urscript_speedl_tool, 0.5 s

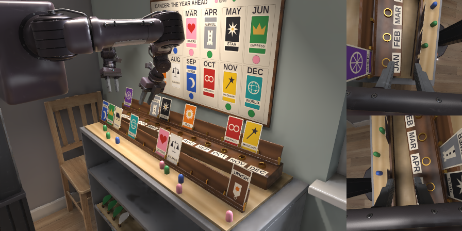R -140 357 1124, -42 88 20, 73 20 65, 37. L -338 357 1350, 15 89 -43, -73 -20 -66, 36. Base. Camera 1428, -1 36 93, 100 2 0

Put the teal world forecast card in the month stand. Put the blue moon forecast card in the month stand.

speedl(in_tool([-0.041, -0.085, 0.118, 0.06, -0.01, 0.08]), a=5) # right
rq_move(169) # right
speedl(in_tool([-0.057, 0.072, 0.110, -0.12, 0.00, 0.01]), a=5) # left
rq_move(172) # left
set_base([0.000, 0.000, 0.000])
